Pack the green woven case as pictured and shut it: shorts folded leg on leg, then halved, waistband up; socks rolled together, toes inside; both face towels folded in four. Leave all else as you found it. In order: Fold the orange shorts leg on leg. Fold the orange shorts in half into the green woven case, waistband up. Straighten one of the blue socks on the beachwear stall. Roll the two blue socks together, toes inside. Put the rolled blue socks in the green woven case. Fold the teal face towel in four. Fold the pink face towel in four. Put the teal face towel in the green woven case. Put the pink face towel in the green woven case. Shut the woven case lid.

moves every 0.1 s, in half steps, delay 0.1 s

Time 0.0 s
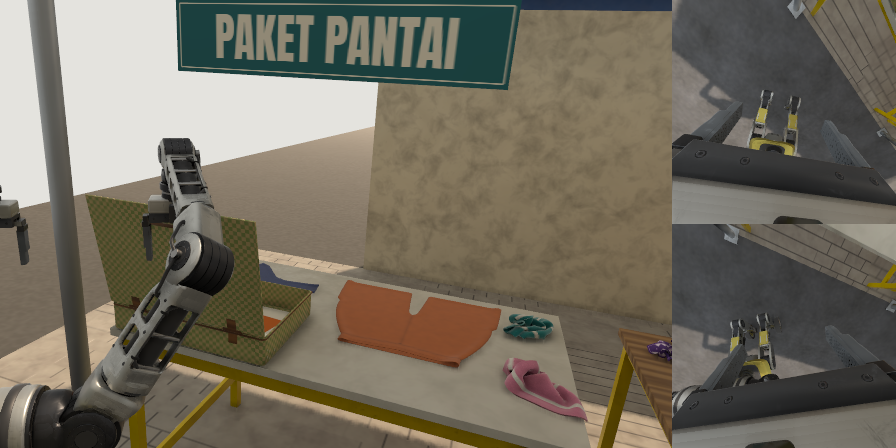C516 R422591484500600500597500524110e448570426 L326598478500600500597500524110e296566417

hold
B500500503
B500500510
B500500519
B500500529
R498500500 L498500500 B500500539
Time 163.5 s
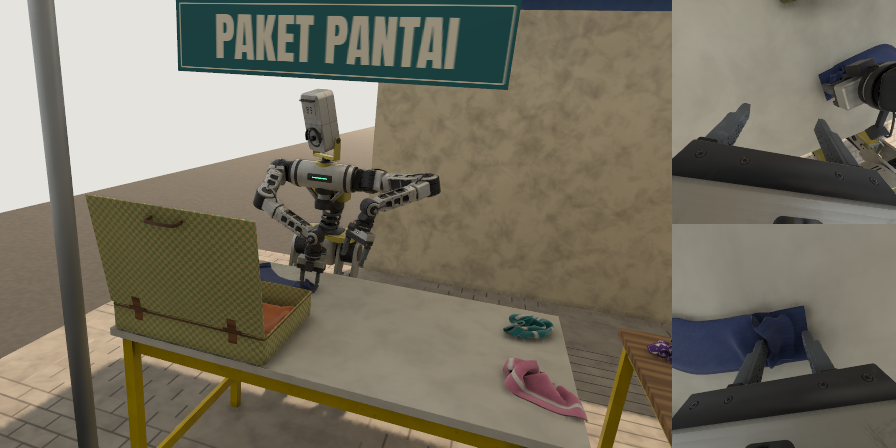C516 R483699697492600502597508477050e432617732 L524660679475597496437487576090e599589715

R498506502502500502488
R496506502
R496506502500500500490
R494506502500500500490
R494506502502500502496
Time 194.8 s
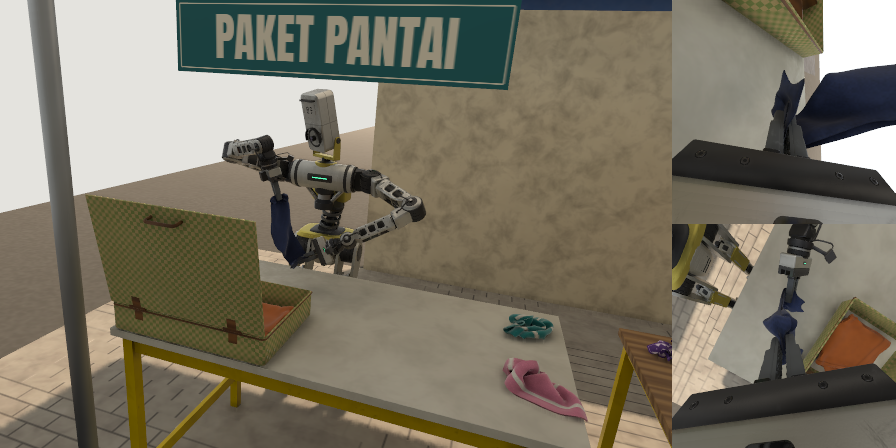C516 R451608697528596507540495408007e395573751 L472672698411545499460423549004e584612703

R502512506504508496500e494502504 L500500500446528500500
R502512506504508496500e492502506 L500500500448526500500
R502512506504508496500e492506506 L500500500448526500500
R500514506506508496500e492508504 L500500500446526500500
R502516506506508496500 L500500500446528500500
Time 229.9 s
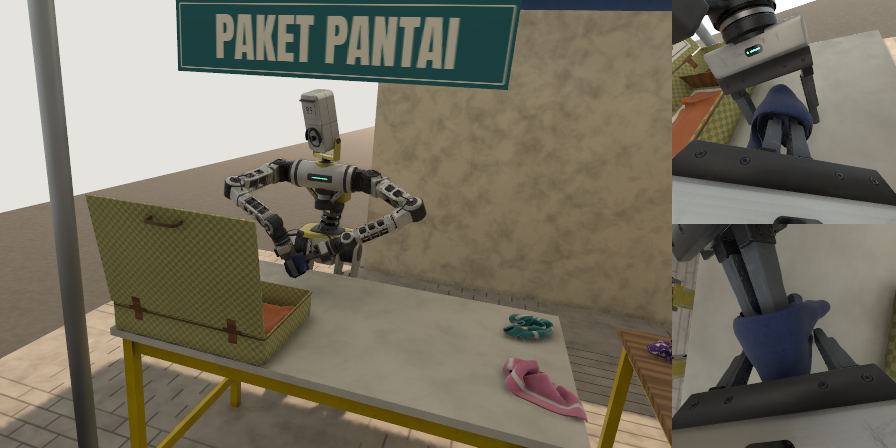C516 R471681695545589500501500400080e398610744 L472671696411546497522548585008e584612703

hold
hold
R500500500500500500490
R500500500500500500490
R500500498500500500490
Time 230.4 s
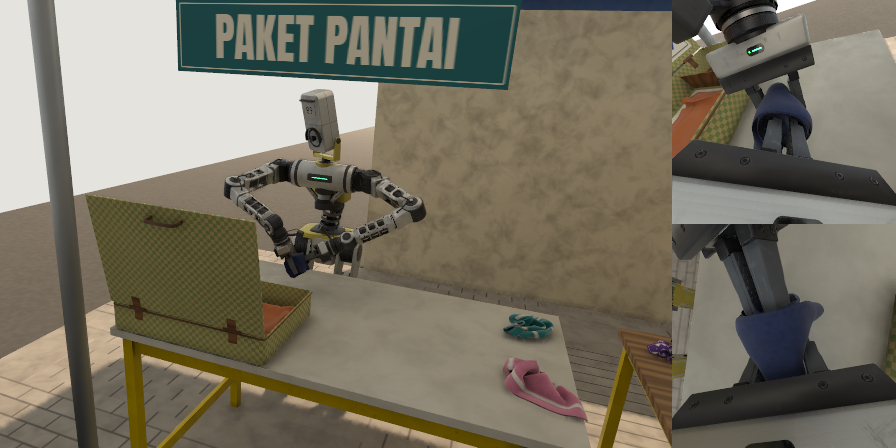C516 R471681695545589501501500400040e398610744 L472671696411546497521548585008e584612704

R500498498500500500490
R500498498500500500490
R500498498500502500490
R502498498500502498490
R502498498500500500490
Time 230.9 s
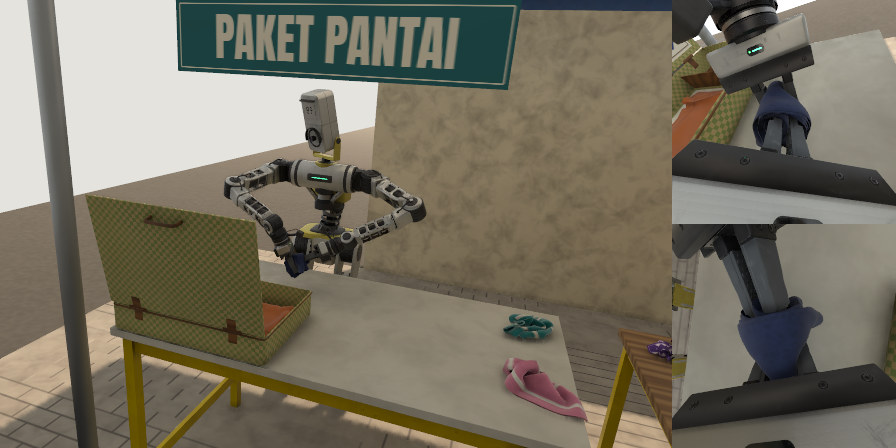C516 R471681695545589500500500400025e398610744 L472671696411546497521548585008e585612704

R502498498500500500490
R502498498500500500490
R502498498500500498490
R502498498500500500490
R502498498500500500491
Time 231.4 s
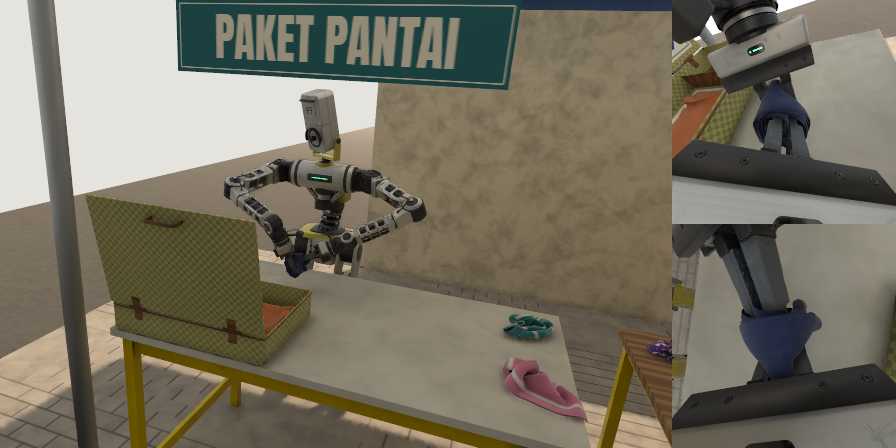C516 R471681695545589501501501400018e398610744 L473671695411546496521548585007e585612704

hold
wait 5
R500498498 L495502512506502500500
R496500498 L495502516512502501500
R494500496e498492500 L495502516514500503500
R494500494 L495502512514498503500
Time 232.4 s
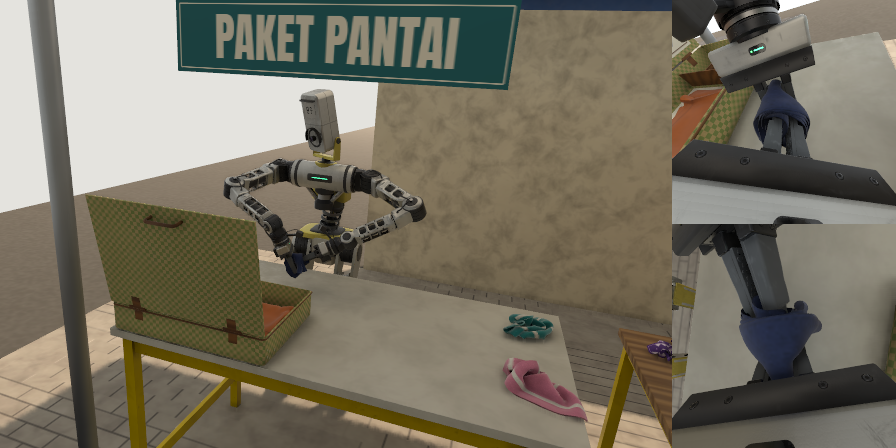C516 R470682696545589501501501400018e397611744 L472671696411546497521545587007e584612703

R494500492 L498500510514496501500
R492502492 L499500512514498501500
R490502492498502500500 L499500512514498501500
R488502491 L500500510514498501500
R488502491 L500498510514496501500
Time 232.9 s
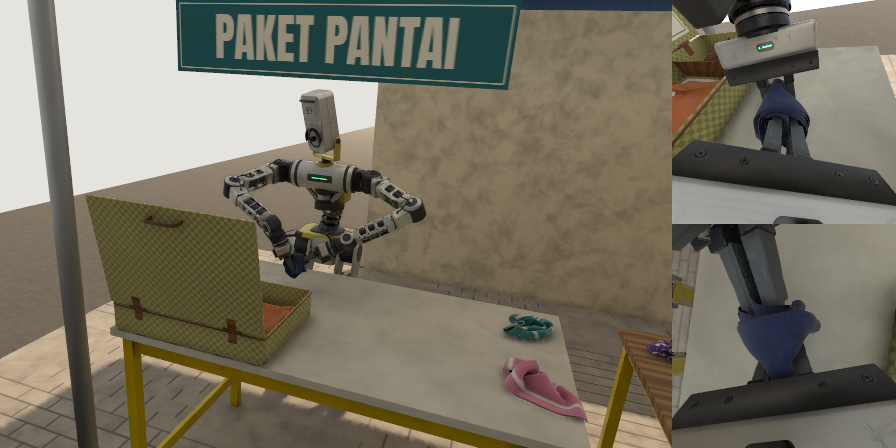C516 R469682696545589501501500400018e397610744 L472672696411545498516536592008e584613703

R486504493 L500498510514496501500
R486504493 L502500510514498501500
R486504493 L502500510514498501500
R490504496 L502500504514496501500
R490504496 L500500504514496501500
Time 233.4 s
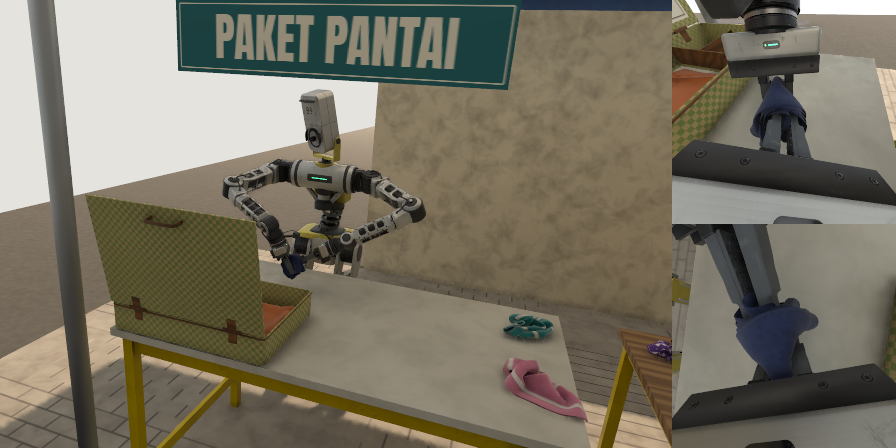C516 R467683695545589500501500400017e396610745 L472672697411546498511525596009e584612703

R492502498 L500500502512494501500
R492502500 L500500500512494501500
R494502500 L502500500512494501500
R494502500 L500500500510496498500
L500500500506498498500
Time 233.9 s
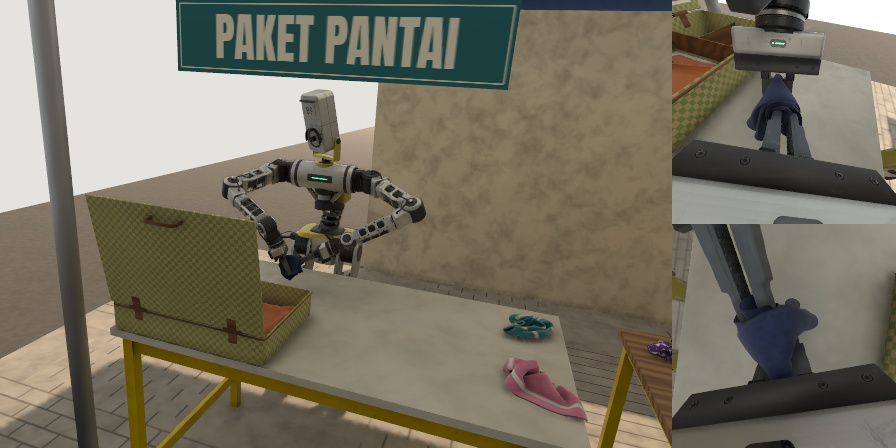C516 R465684694545589500501500400017e395611746 L472672697411545499506514599009e584612703

hold
hold
hold
hold
R496502500 L500500502500500500497
R492504500
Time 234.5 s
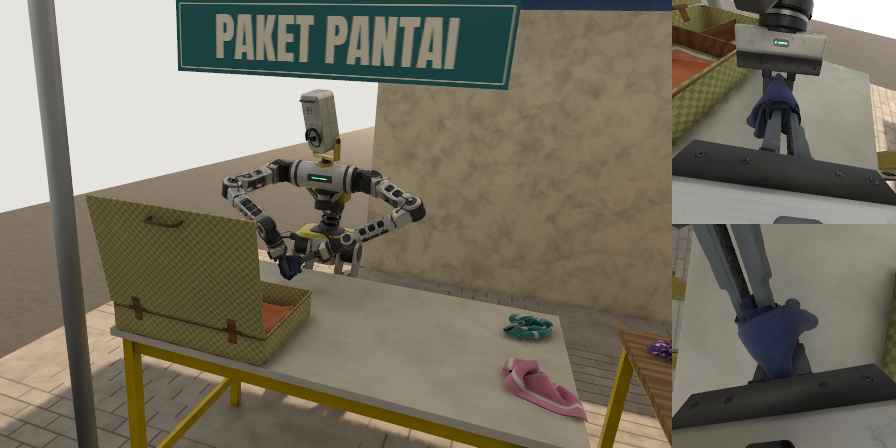C516 R465684694545589500501500400017e395611746 L472672697411546499505511599010e584612703

R488508499 L500500500500500500505
R484510499
R482508501
R482506501
R482506501
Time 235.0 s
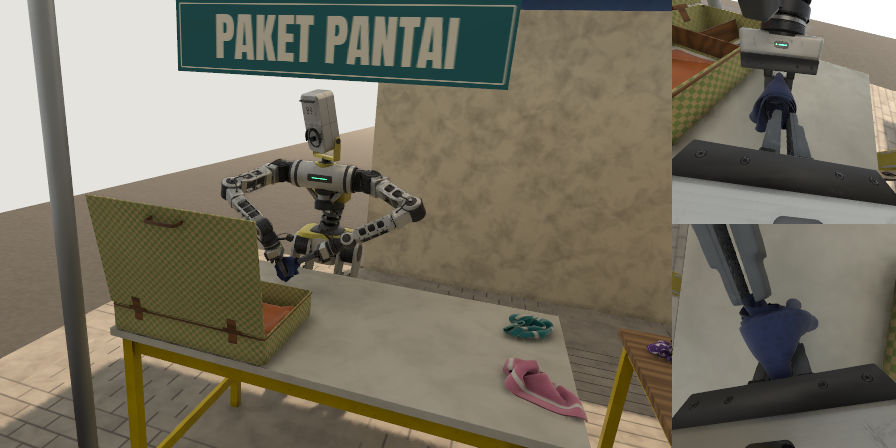C516 R461686694545589500500500400017e394612747 L472672698411546499505511599009e584612703

R484506501
R482504499
R482504499
R482504501
R484504501
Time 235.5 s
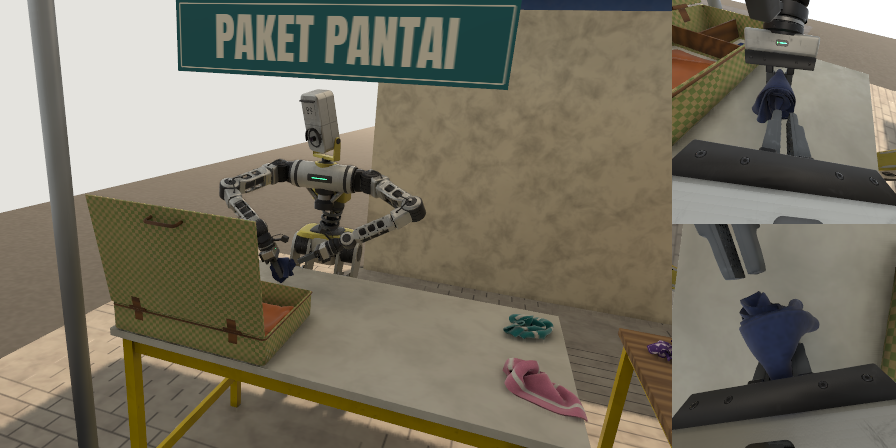C516 R456687694545589500501500400017e392613749 L472672698411546499505511599009e584612703

R482504499
R482502499
R482502499500500498500
R482502499
R482502499
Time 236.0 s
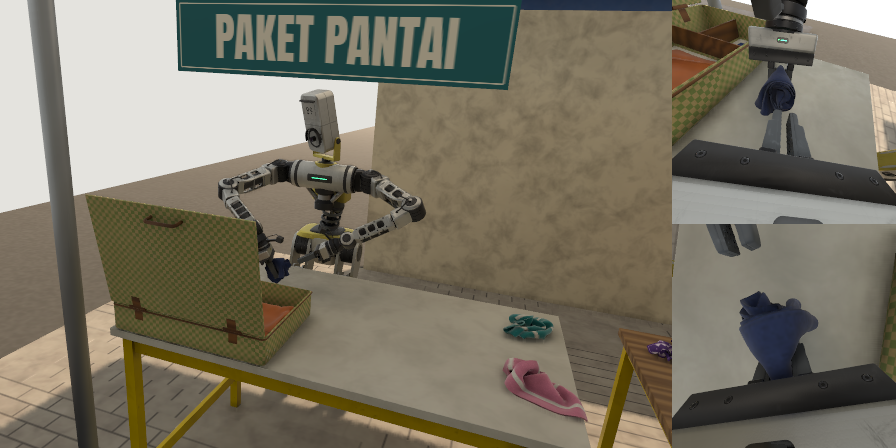C516 R451688694546589500501500400017e390614751 L472672698411546499505511599009e584612703

R486500499e496494504
R490500502e498492500
R492500500
hold
hold
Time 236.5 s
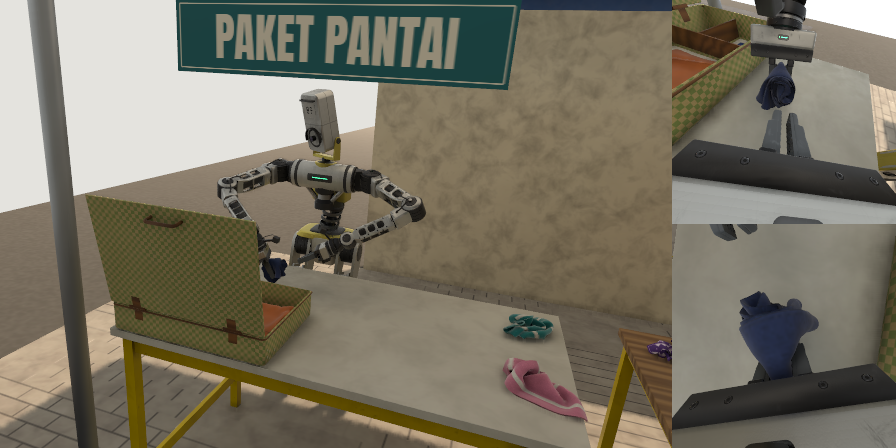C516 R448688694546589500501500400017e389613752 L472672698411546499505511599009e584612703

hold
R494490502500506504500
R488478501500514510500
R480464503501522514500
R474456503501528518500
R470454503501530520500
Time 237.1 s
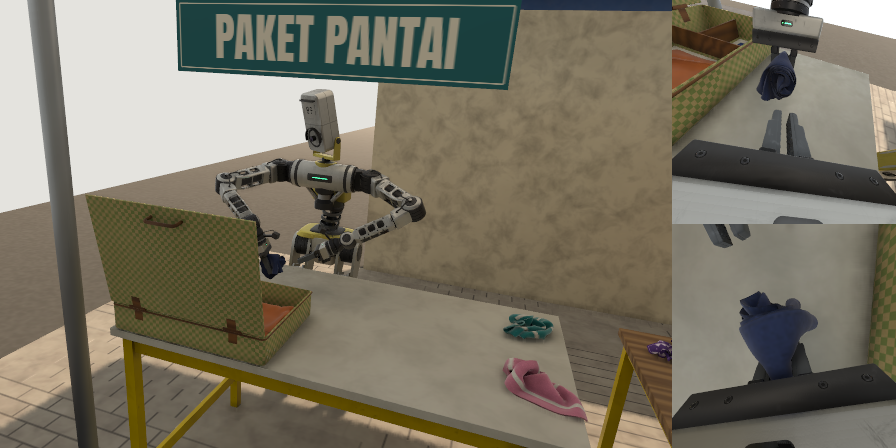C516 R445683695539592495489500401017e387609754 L472672698411546499505511599009e584612703

R470456503501532520500
R470456501501532520500
R472458501501532520500e500450502
R470462501501532520500e504450500
R470464501501532520500
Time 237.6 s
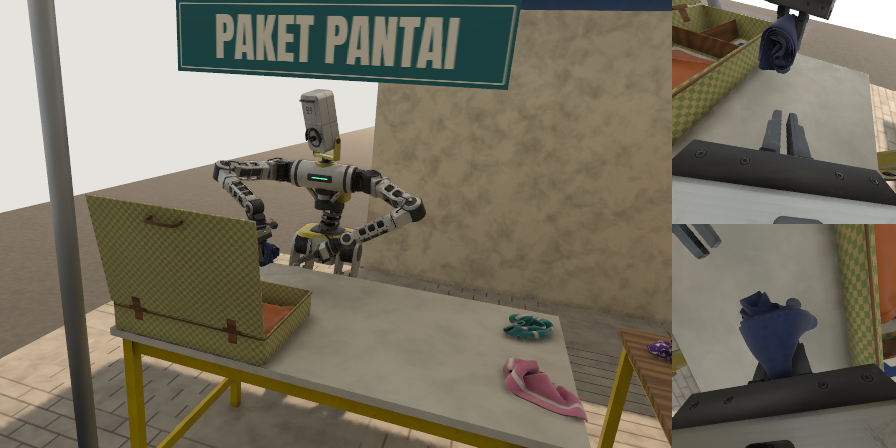C516 R437671695518598487461495408017e384595755 L472672698411546499505511599009e584612703

R470468501503532518500
R472472501501532518500
R472476501499534516500
R474480499499534512500
R474484499498534504500
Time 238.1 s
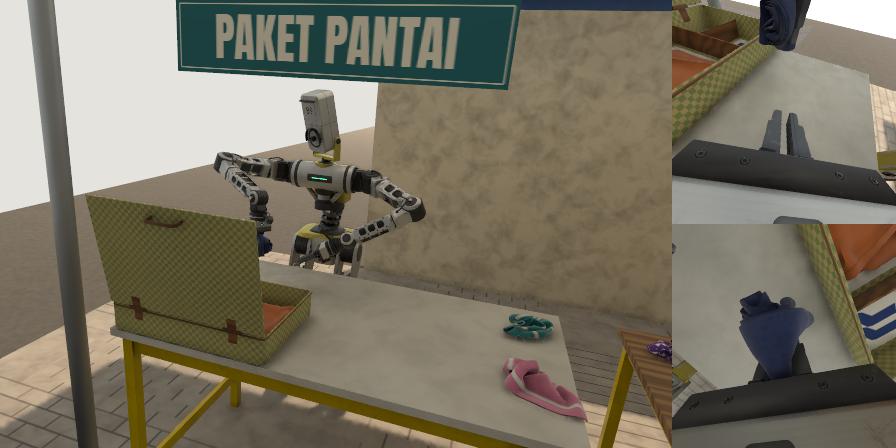C516 R429663696498599486437488423017e386586755 L472672698411546499505511599009e584612703

R474486497494536498500
R474486495492538494500
R474486493492538492500e487492517
R474486493492536492500
R472486493492536494500
